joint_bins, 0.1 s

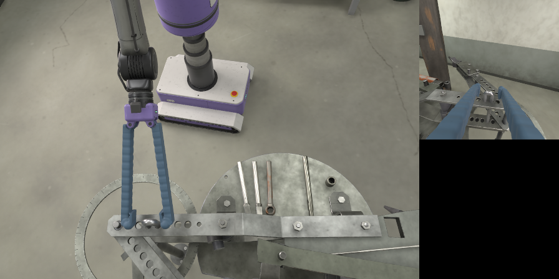R joints 82 49 107 -8 -37 3, 199 -1020 1059, 20 -85 -48, -97 -23 1, 74. Torso joints 273. Camera 476 -1116 1894, -18 39 -90, 97 23 -10

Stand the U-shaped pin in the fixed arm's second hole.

129 121 132 127 131 129 103 128
